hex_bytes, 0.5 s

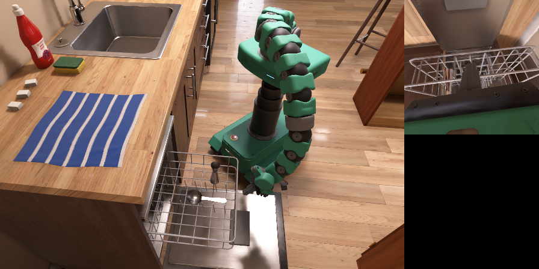R 172 972 539, -57 82 -3, 6 0 -100, 0. Camera 1477, -1 75 66, 100 1 0

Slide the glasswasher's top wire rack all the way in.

7F9804810800800800FFF
